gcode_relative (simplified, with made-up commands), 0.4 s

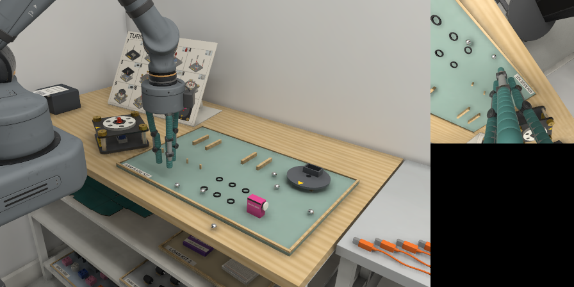R 400 -16 871, 1 0 -100, -100 -4 -1, 26. Camera -171 -648 1319, 69 58 -43, 64 -77 1

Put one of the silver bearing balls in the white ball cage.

G91 G1 X-10.5 Y-37.8 Z-17.6 A-0.5 B0.1 C2.7 S26.0
